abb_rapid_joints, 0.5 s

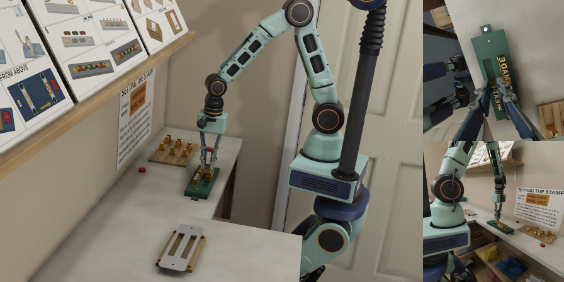R joints -13 20 14 124 -9 38 110, 383 164 910, 0 -1 -100, 98 22 0, 15. Torso joints 345. Base. Camera -293 1864 1665, 34 -87 -35, -91 -40 10
MoveAbsJ [-12.6,19.9,14.4,123.5,-8.8,37.6,110.5], vmax, fine, tool0;
g_MoveTo 14.9;
Set_torso [345.5];
Set_base [0.0,0.0,0.0];

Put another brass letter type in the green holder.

MoveAbsJ [-14.0,23.2,13.6,124.5,-9.7,33.7,111.9], vmax, fine, tool0;
g_MoveTo 11.2;
Set_base [-0.1,-0.2,0.0];
